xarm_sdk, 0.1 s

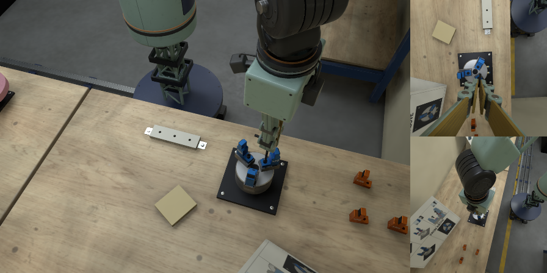R 564 -627 192, 0 0 -100, 19 98 0, 4. Camera 582 -992 778, -22 48 -85, 94 32 -6
arm.set_servo_cartesian([563.8, -627.0, 191.8, 179.9, 0.2, 168.8])
arm.set_gripper_position(18)

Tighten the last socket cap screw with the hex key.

arm.set_servo_cartesian([563.9, -627.0, 197.3, 180.0, 0.2, 170.6])
arm.set_gripper_position(0)
